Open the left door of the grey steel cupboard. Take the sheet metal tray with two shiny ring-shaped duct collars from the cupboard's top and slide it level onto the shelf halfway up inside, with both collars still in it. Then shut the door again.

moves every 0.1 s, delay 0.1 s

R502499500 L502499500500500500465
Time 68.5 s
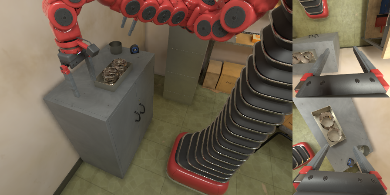C545 R464610508458590492444481581080e536572509 L447595359500600500462500407080e487532386

R505501502501498500500 L499504502496500499500
R510504505503496500500 L496513505490501498500
R518509511505492500500 L491525509481502497500
R525514516508488500500 L488536512473502496500
R531518520509485500500 L486542511468501497500
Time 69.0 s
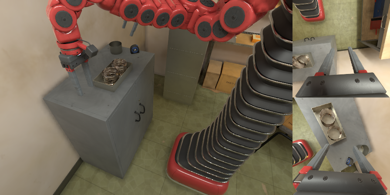C545 R469613510459591494438477575080e540574513 L444602360504598483461486409045e485541395

R534518521511483500500 L486545507465500500500e498560554
R536519522511483499500 L486547500464500504500e506569546
R537519521511482498500 L488549496465501508500
R537519520511483498500 L490553494467502512500
R537520519510483498500 L493558495471504515500
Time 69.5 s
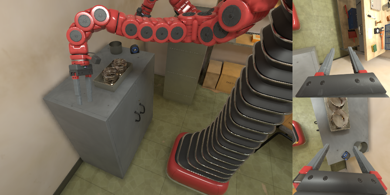C545 R482620519460592499423467555080e552579520 L438620361502581441462446425045e485563411

R536519519510484498500 L497560497476505517500
R536517519510484497500 L502561500483507517500
R535517518510485497500 L506560504489508516500
R535517518510485497500 L510559508495508514500
R534516518510486497500 L514558511499508512500
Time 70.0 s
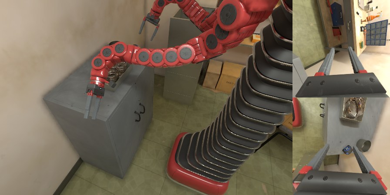C545 R497629527463593504412463530080e567583526 L438645362481559421473420447045e498598412

R535516519510485497500 L519560515503509510500
R536517519510484497500e529523504 L525561519507509508500
R538518520511483497500e531522503 L531562524510508506500
R538517521511483497500e534519501 L534560529513508505500
R537516521511483497500e535514499 L536556533515507504500
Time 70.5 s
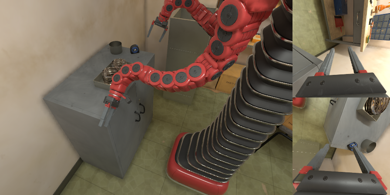C545 R512636536465593511407464503080e581589529 L447671370464560428477420445045e513618398

R538517520511483497500e536513498 L537551538518507503500
R539517520511483497500e539514495 L539547543520507501500
R539516521512483497500e538515493 L540542546521507500500e535522488
R538515520512483498500e537516491 L540537552522508499500
R539516519513483498500e537519487 L539531556523508499500
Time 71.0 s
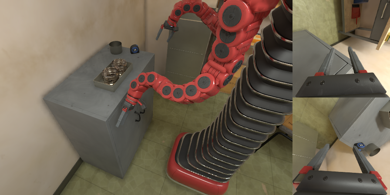C545 R527644545465592518408470473080e597595528 L462691388455574450473436429045e528629390

R539516519513483498500e538518485 L538524560524508498500
R539515518513483498500e539517482 L537517564525509498500
R539515517513484498500e538515480 L535510567526510499500
R539515515514484498500e537517476 L533503569526511500500
R540514515515485498500e535519472 L531494570526511500500
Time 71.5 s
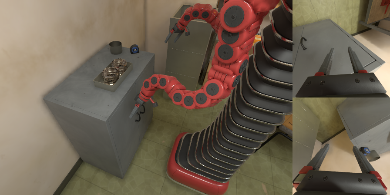C545 R544651554462589526418480447080e614602521 L478700415452587485462464415045e541635388

R540513513515485498500e535518470 L528487571525512501500
R538512511515487497500e531515470 L525480570525512502500
R534510509513488498500e527512472 L522477566524512503500
R526508506510491498500e519511477 L518479554520510503500
R519505504507494499500e512509483 L513482540515508503500
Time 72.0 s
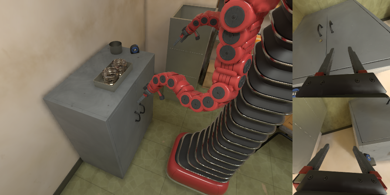C545 R559657559458584536430496428080e628609509 L488694444451584522448492415045e551637388

R510502502 L508489523509504502500
L503493511505502501500
R502500499501500500500
hold
R501499499
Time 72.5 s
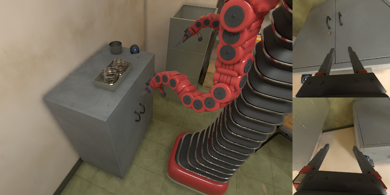C545 R563658560457582538433500426080e631611505 L491691452450580534444500417045e553637388

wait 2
L501499499
R501498499
hold
L501498499
hold
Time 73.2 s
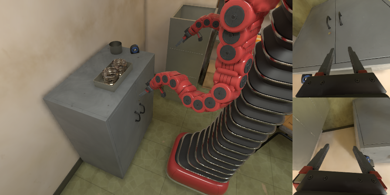C545 R563658560457582538433500426080e631611505 L491691452450580534444500417045e553637388

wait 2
R501500499 L501500499
R501503499e500504500 L501503499e500504500
R501508499e500509500 L501508499e500509500
R501513499e500515500 L501514499e500515500
R500518499e500520501 L500518500e500520500
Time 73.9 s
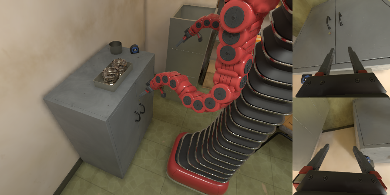C545 R563660560457582538433500426080e631613505 L491692452450580534444500417045e553640388

R500523499e500525500 L500523500e500524500
R500528499e500528500 L500528499e500527500
R501532499e500529499 L501532499e501529500
R501530499e500528499 L501530499e501528500
R501527499e500527500 L501527500e500527500
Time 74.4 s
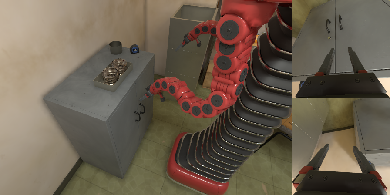C545 R563670560458582538433500426080e631622505 L491703452450580534444500417045e553649388

R500525499e499527500 L500526499e500527500
R500524499e500527500 L500525499e500526500
R500525499e499527500 L501525499e500526500
R501523499e500526500 L501524499e500525500
R501524499e500525501 L501524499e500525500
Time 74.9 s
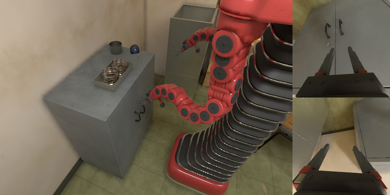C545 R563682560457582538433500426080e631634504 L491714452450580534444500417045e553660388

R501524499e500525500 L500525499e500526500
R500525499e500526501 L500524500e499526500
R500526499e500527501 L500526500e499527500
R500527499e500528500 L501527500e500528500
R501526500e500528500 L501526499e500528500
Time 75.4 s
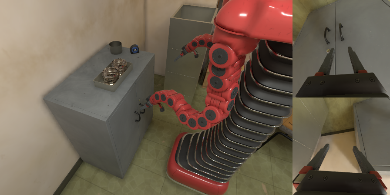C545 R563693560458582538433500426080e631645504 L491725452450580534444500417045e553671388

R501526500e500528500 L501526499e500528500
R501525500e500528501 L500526499e500527500
R501526499e500527500 L500527500e500527500
R500526499e500527500 L500526500e500527500
R501526499e500527500 L501525500e500527500
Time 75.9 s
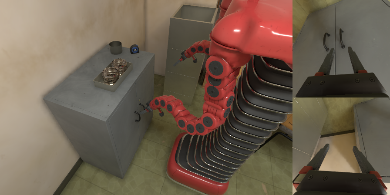C545 R563706560457582538433500426080e631659504 L491739452450580534444500417045e553685388

R500526499e500528500 L501526499e500527500
R501526499e500527500 L501526499e500527500
R501526499e500527500 L500526499e500527500
R501525499e500527501 L500525500e500527500
R500526500e499528501 L500526500e500527500
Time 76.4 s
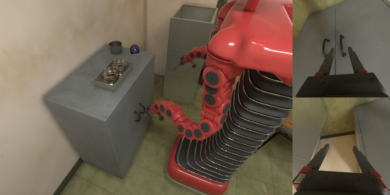C545 R563716560458582538433500426080e631668504 L491749452450580534444500417045e553695388

R500525500e499527501 L501526500e500527500
R500523499e500526501 L501523499e500526499
R501518499e500523502 L501518499e499523499
R501512499e500517501 L500512499e499517499
R501507500 L500507500e499510500
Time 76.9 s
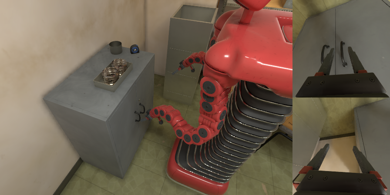C545 R563727560457582539433500426080e631680505 L491759452450580534444500417045e553706388

hold
hold
hold
L499501500500500500489
L494504504
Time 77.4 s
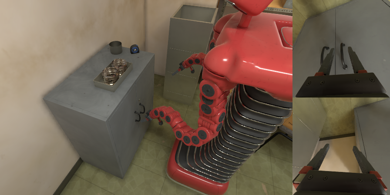C545 R563728560457582538433500426080e631682505 L491761452450580534444500417045e553708388

L487509510
L480514515
L477517517
L481514514
L486509511
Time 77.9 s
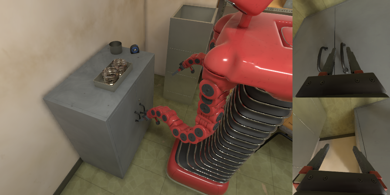C545 R563729560458582538433500426080e631682505 L485766456451580534444500417034e548710393

R501499499 L492505506
L495503502
L497501501
hold
hold
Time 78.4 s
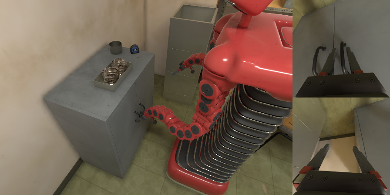C545 R563729560457582538433500426080e631682505 L481769459450580534444500417034e545710397

L500499500500501500466
hold
hold
L500499499
hold
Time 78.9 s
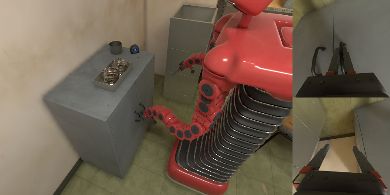C545 R563729560457582538433500426080e631682505 L480769459451580534443500418011e545710397

hold
L504499500
L508499497500501500500
L515499493500503500500
L522499488500504500500
L530499481500506500500
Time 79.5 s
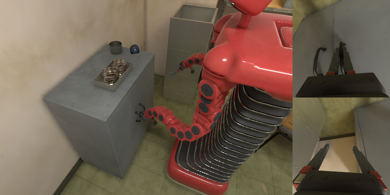C545 R563729560458582538433500426080e631682505 L482769458452580535441500419011e546710395

L536499475500507500500
L539499468499509500500
L543499461499510499500
L542499455499511499500e518483443
L541499450498512499500e514476440
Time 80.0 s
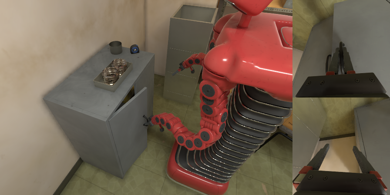C545 R563729560457582538433500426080e631682505 L499769445457580541432501427011e555709378

L538500447498512499500e509467439
L534500445498512499500e507463445
L529500445498511498500e508460453
L523501448498510498500e510464463
L517501452498508498500e522477475
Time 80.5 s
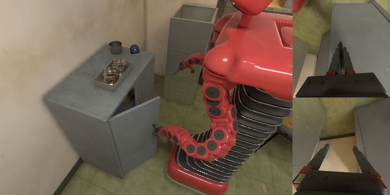C545 R563729560457582538433500426080e631682505 L514769423465581547419499441012e561695353

L514501452498507498500e535491484
L511501451498507498500e542500491
L508501449498508499500e540504495
L505501445498510499500e533508498
L502501440499510499500e526513500
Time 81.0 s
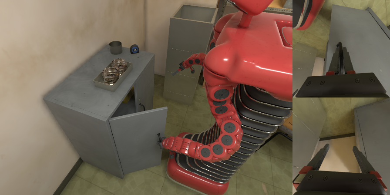C545 R563729560457582538433500426080e631682505 L520769402473583549412500452011e574688345

L497501437499511500500e513520501
L493501436499510499500e498521499
L488502437498511499500e481515491
L483502438497511499500
L479502439497511499500
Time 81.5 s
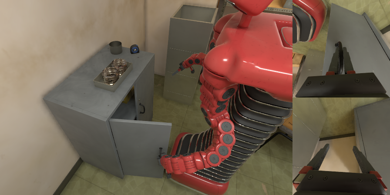C545 R563728560457582539433500426080e631682505 L519769375483583554405500469012e579695343

L474502440497511499500
L470502443497511499500
L469502447497511499500
L470503456496509499500
L475502467496507499500
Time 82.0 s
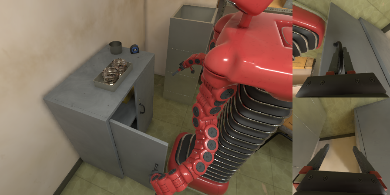C545 R563729560457582539433500426080e631682505 L508769350492583555401499486012e557694333

L484502480
L492502490498503499500
L496502495
L498502497498501499516
L498502498498500499500
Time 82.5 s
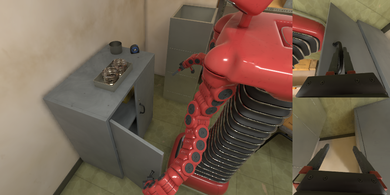C545 R563729560457582539433500426080e631682505 L502769343495584554400499492012e542691331

hold
hold
L501499498
L502498490
L502497480
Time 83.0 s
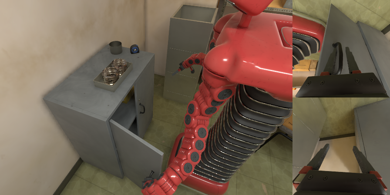C545 R563729560458582539433500426080e631682505 L502769342496585553400500492028e542691332

L502496470
L503493466
L502481469
L503470475e490476488
L504467484
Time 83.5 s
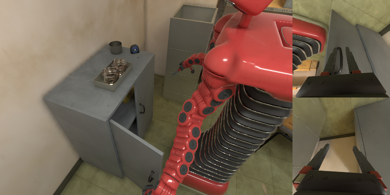C545 R563729560458582539433500426080e631682505 L502766330495585553400500491028e534686328

L503471492
L501482497
L501491499
hold
hold
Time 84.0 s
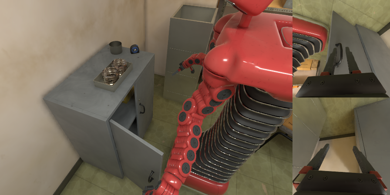C545 R563729560458582539433500426080e631682505 L503757327496585553400500492028e535679325

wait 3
R501498500 L501498500
R501494500e500495500 L501494500e499495500
R501489500e500490500 L501489500e499490500
R501483500e500483500 L500483500e498483500
R501478500e500478500 L500478500e499479500
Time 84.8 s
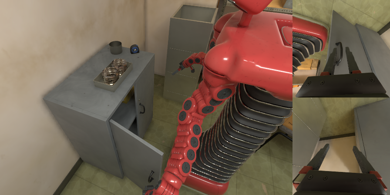C545 R563726560457582539433500426080e631681505 L503755327496585553400500492028e535678325

R501473500e500475501 L501472500e500475500
R501469500e499474502 L501469500e503473499
R501469500e499474501 L501469500e502473499
R500471500e499473501 L501471500e501473499
R500472500e500473501 L501471501e499473500
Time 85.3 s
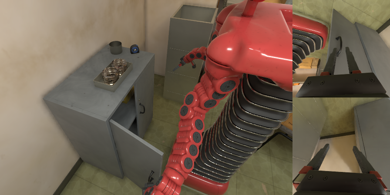C545 R563715560458582538433500426080e631671505 L503743327496585553400500492028e535668325

R500473500e500474501 L501473500e500474500
R501474500e500475500 L501474500e499475500
R501474500e500475500 L500474500e499475499
R500474500e500475500 L501474500e499475500
R500475500e500476500 L501474500e500476500
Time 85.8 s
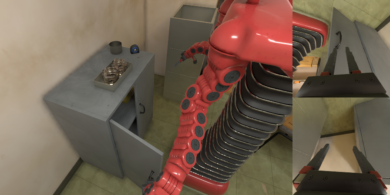C545 R563704560458582539433500426080e631660505 L503732327496585553400500492028e535657325

R501477500e500477500 L501476500e500477500
R501475500e500476500 L501475501e500477500
R501476500e500476500 L501476501e499477500
R501476500e500476500 L501476500e500477500
R501475500e500476500 L501475500e500476499
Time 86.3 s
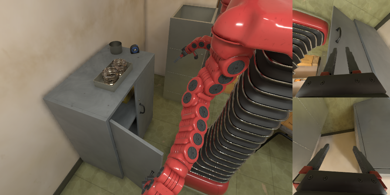C545 R563694560458582539433500426080e631649505 L503722327496585553400500492028e535646325

R501475500e500476500 L501474500e500476499
R501475500e500476500 L501475500e500476500
R501475500e500476500 L501475500e499476500
R501476500e500476500 L500476500e499476500
R501474500e500475500 L501474500e499475500
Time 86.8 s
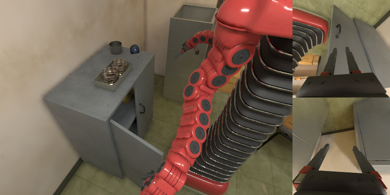C545 R563683560458582539433500426080e631639505 L503712327496585553400500492028e535636325

R501475500e500476500 L501475500e500476500
R501475500e500476500 L501474500e500476500
R501476500e500477500 L501476500e500477499
R501476500e500476500 L501475500e500476500
R501476500e500476499 L501476500e499476500
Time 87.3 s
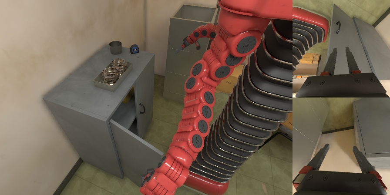C545 R563673560458582539433500426080e631629505 L503702327496585553400500492028e535626325

R501478500e500476499 L501478500e498477500
R502483500e500479498 L501482500e497480500
R502489500e500486499 L501488500e498487500
hold
hold
